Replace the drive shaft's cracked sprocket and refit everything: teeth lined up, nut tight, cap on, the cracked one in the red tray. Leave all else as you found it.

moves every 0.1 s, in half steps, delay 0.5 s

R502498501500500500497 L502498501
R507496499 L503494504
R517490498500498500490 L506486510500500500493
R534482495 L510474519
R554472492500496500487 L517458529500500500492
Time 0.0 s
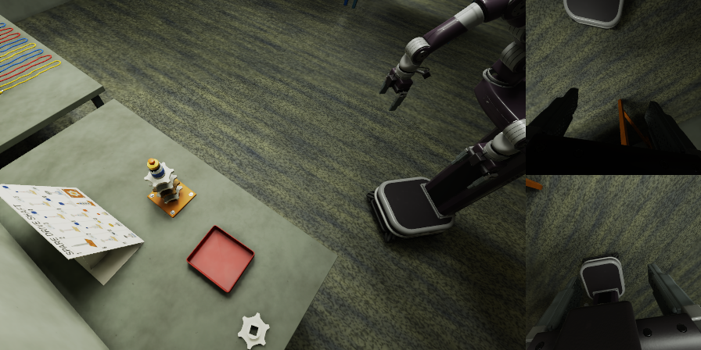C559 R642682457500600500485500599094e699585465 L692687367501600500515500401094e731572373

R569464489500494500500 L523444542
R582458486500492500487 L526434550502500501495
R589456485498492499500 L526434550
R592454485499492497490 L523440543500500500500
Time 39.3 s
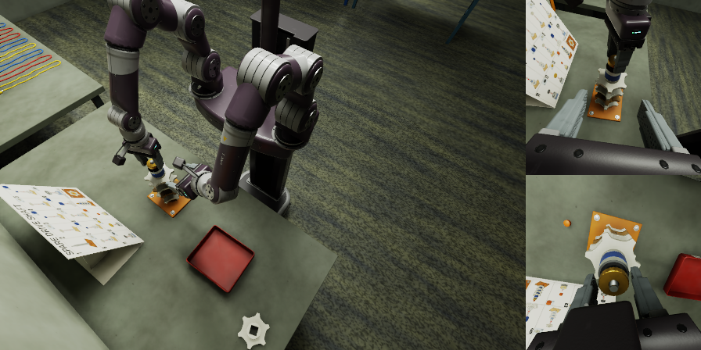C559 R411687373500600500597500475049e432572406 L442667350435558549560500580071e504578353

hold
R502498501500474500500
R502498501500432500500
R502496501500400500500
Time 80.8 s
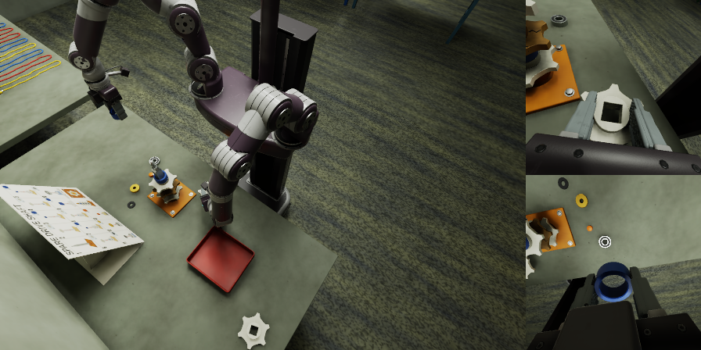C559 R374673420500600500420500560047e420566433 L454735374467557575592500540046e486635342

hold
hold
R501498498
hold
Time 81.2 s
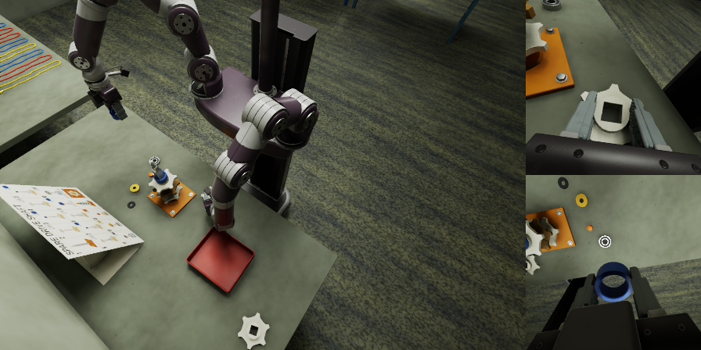C559 R374673420500600500420500560047e419566433 L455743374468557575592500539046e486643342

hold
L502504501497500501517
L502500501497500501520
L501486498
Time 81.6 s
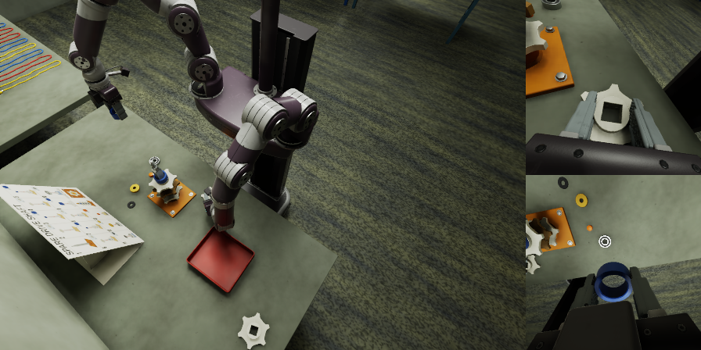C559 R374673420500600500420500560047e419566433 L455744374468557575592500539046e486644342

L501472498500500500506
L500450496500498500500
L491432491500494500500
L466422487502484501500
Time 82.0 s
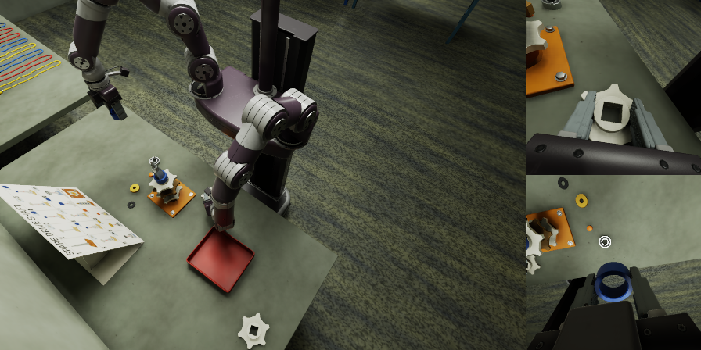C559 R373674420500600500420500560047e419566433 L455744374468558575592500539062e486644342

L445418485502474501500
L431416482502468501500
L429416481502466501500
L429418481502466501500
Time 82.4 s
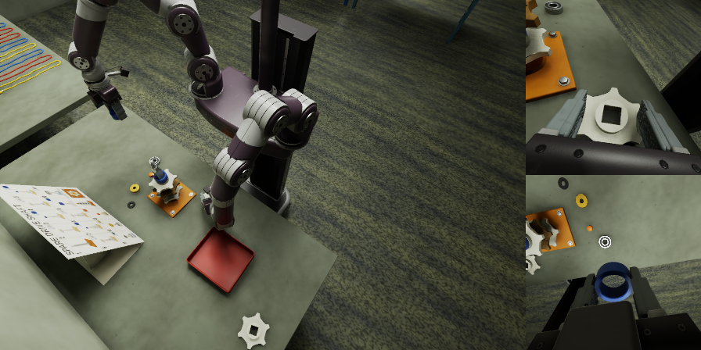C559 R373673420500600500420500560047e419566433 L455739374467558575592500540072e486638342

L429418481502466501500
L430424484502468501500
L431434489502470501500
L434462506501480503500
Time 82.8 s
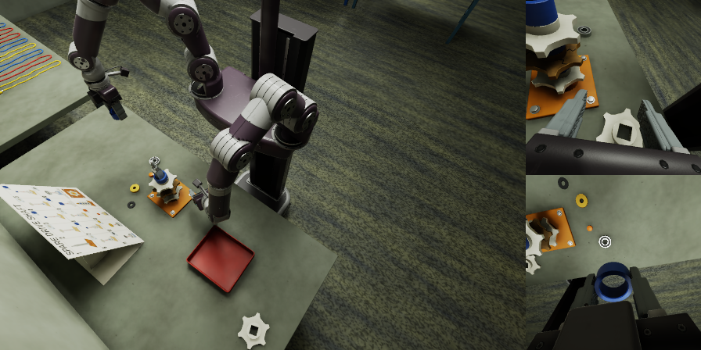C559 R373673420500600500420500560047e419566433 L446724371457558569585500552072e486623345

L438492524501490503500
L446514535
L454520537
L467520528
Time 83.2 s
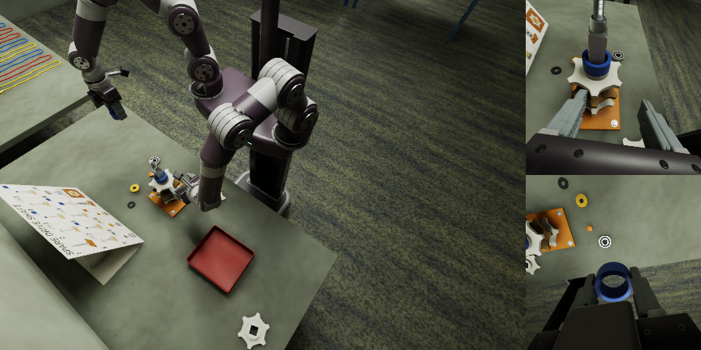C559 R373673420500600500420500560047e419566433 L429705366440558555568500574072e486609351

L481518519
L493514510
L497510505
L501506503
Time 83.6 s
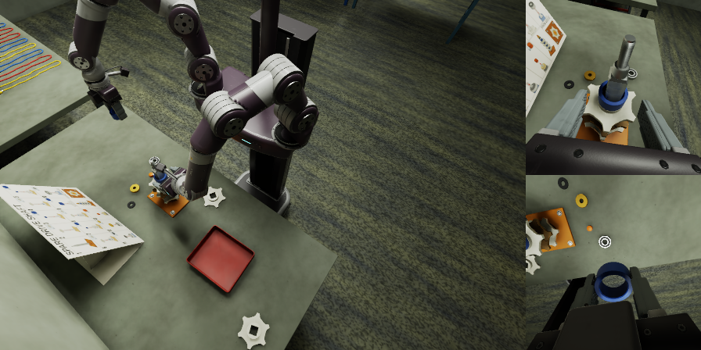C559 R373673420500600500420500560047e419566433 L417702369435557550560499580072e481608357

L501504503
hold
hold
L503498499500500500460
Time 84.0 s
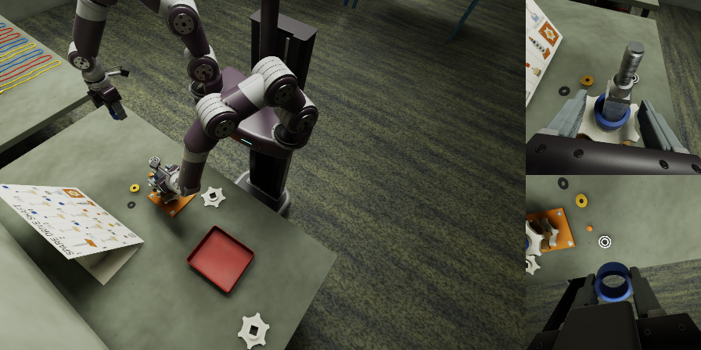C559 R373673420500600500420500560047e419566433 L410706374435557550560500580072e477612360

L503498499500500500460
L502498501500500500460
L502498501500500500460
L502496501500500500490
